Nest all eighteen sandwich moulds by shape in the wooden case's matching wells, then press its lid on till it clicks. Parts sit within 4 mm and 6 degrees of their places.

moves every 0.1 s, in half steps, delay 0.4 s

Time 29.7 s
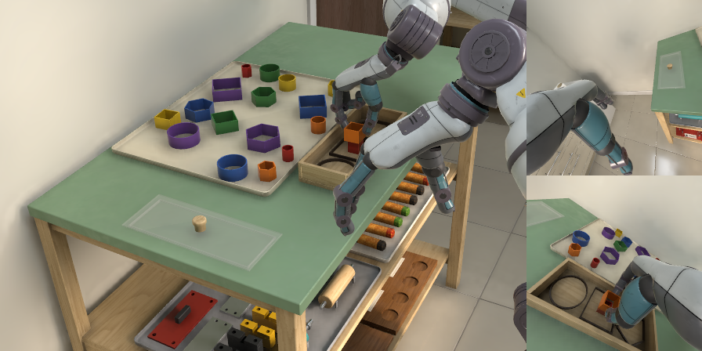C533 R542694591500600498416501553017t521531653i523582655m509555579e600642687 L539648449500600500599500513119t522514652i530370654m506370654e618651367

R500510500
R500512500
R502512500
R502512500
R500512500
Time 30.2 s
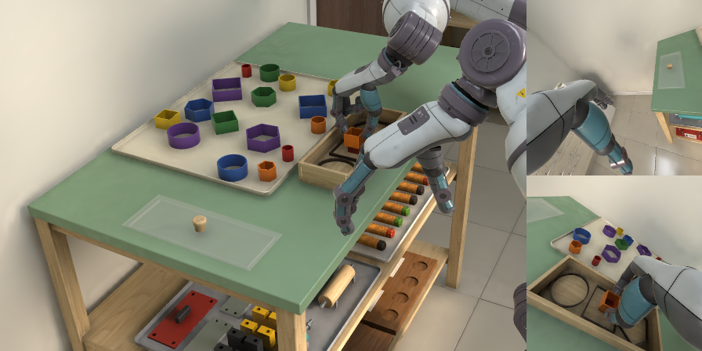C533 R542697591500600498415501553017t521531653i523582655m509555579e600644687 L539648450500600500599500513119t522514652i530370654m506370654e618651367

R500512500
R500512500
R500510500
hold
hold
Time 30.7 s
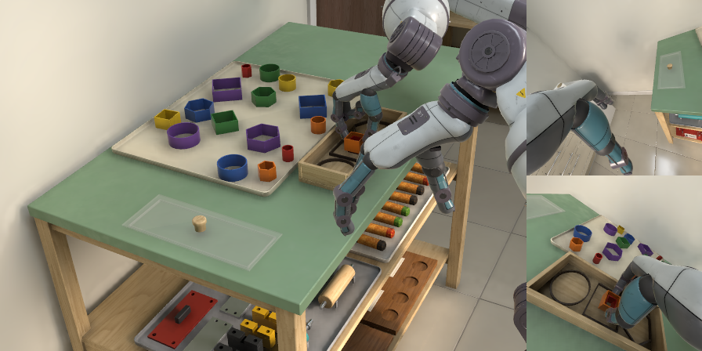C533 R542700591500600498415501553017t521531653i523582655m509555579e600646687 L539648450500600500599500513119t522514652i530370654m506370654e618651367

R500500500t501508499i501491498m500501499
Rt501504499i501496499
Rt500500499i500501500m500499500
Rt500499500m500499501
hold
R500498500t500499500i500501500
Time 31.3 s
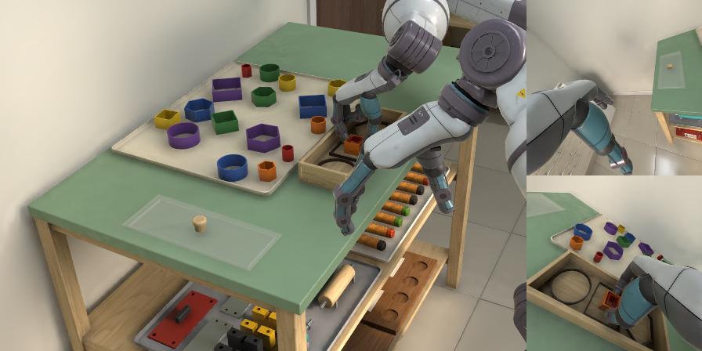C533 R542701591500600498415501553018t521531653i523582655m509556579e599647687 L539648450500600500599500513119t522514652i530370654m506370654e618651367

R500496500t500498500i499502500
R500488500t500495500i499506500m500500502e502490502
R500470500t500496500m500499507e502478498
R496450502t501500500i500502500m500499509e506470501
R477434510t501498500i500503499m500500508e508466501
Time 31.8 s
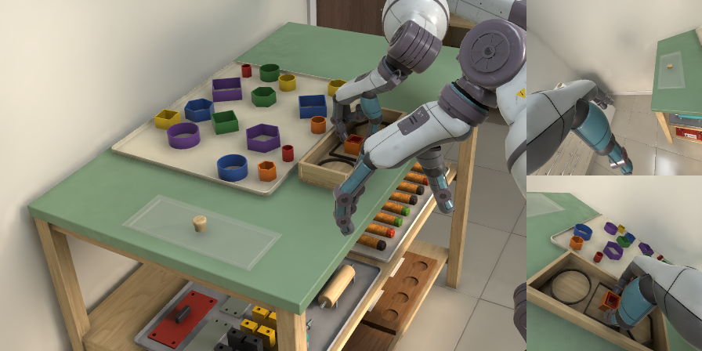C533 R542701591500600498415501553021t521529653i523585655m509555580e599647687 L539648450500600500599500513119t522514652i530370654m506370654e618651367

R452432520t500495500i499506499m500500506e506470500
R422454531500498500500t500492500i499509500e504486500
R401482538e500500500
R391502545500498500500i500503500m499501501e494510497
R389508545500498502500e490512495
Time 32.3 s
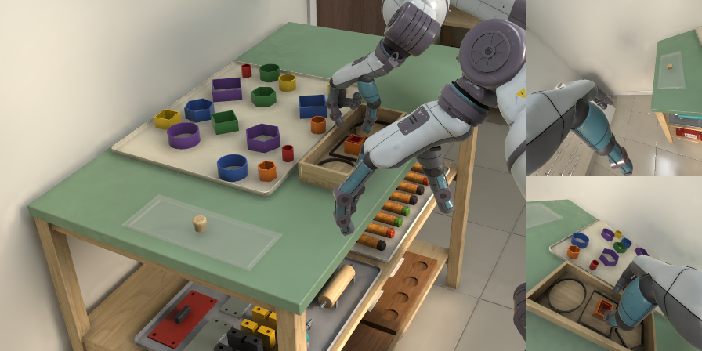C533 R539690592500600498415501553027t522525653i522591654m509554590e600642687 L539648449500600500599500513119t522514652i530370654m506370654e618651367

R389508545e485516493
R389508543500498504500e479516488
R389508543502496502500e477510486
R389510543e475510484
R389510545e470508478
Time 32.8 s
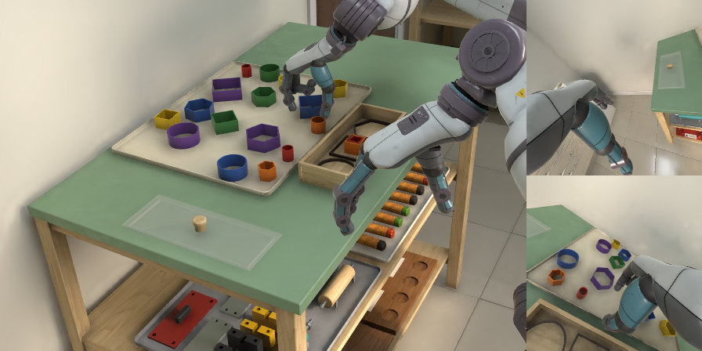C533 R514687602501600498415502552038t522518653i521598654m508555593e599641687 L539648450500600500599500513119t522514652i530370654m506370654e618651367

R389510543500498504500e468510477
R389508543e466506473
R391512543502496504500e461512469
R389508543e457512463
R389512543e456510459
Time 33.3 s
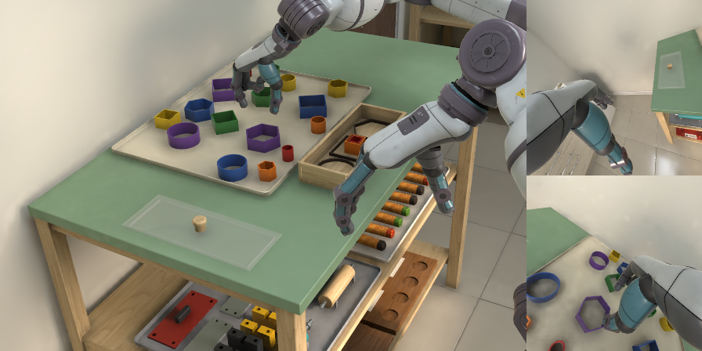C533 R486689613502600499414502550038t522518653i521598654m508555593e593643682 L539648450500600500599500513119t522514652i530370654m506370654e618651367

R387510546500498504500e452510454
R389510543e449510448
R391518543502498502500e447518440
R395518541502498504500e444512434
R412520533
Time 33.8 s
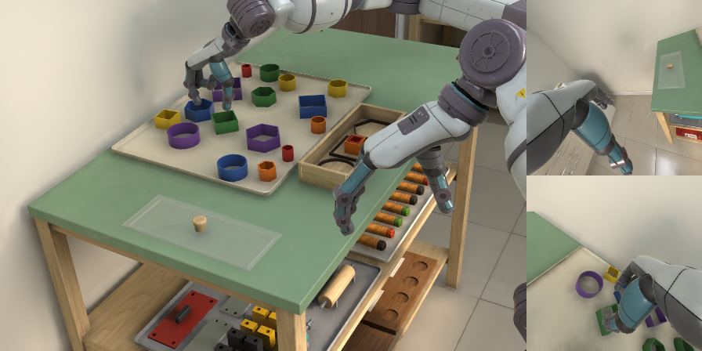C533 R458691624501600499412502548038t522518653i521598654m508555593e582645673 L539648450500600500599500513119t522514652i530370654m506370654e618651367

R436514523
R467510513
R488504505
hold
hold
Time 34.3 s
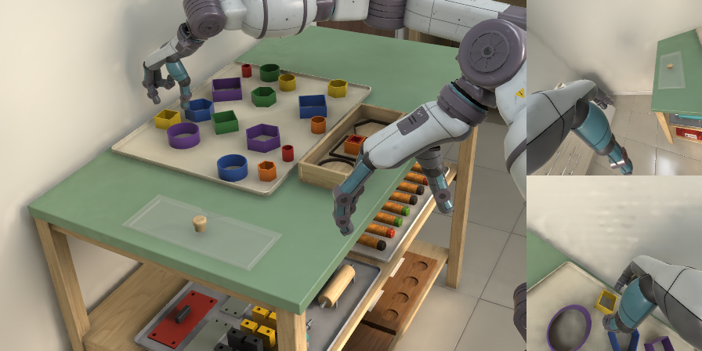C533 R433695634501600499412502547038t522518653i521598654m508555593e568648657 L539648450500600500599500513119t522514652i530370654m506370654e618651367

hold
hold
hold
R498502498
hold
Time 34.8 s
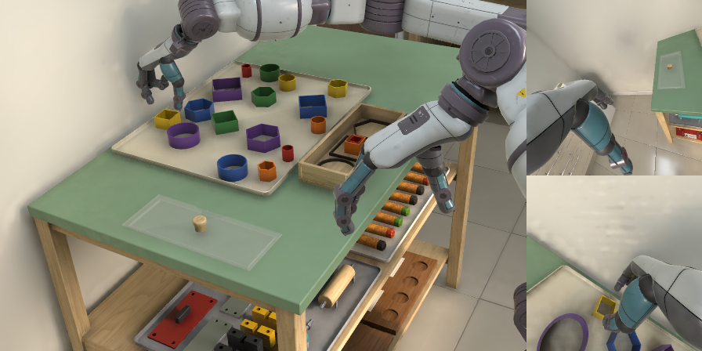C533 R431695635500600500412500547038t522518653i521598654m508555593e566649654 L539648450500600500599500513119t522514652i530370654m506370654e618651367

hold
hold
R506516500500498500500
R508534499500496500500t500503500i500498500
R508546499t500506500i500495500
R502542500500498500500
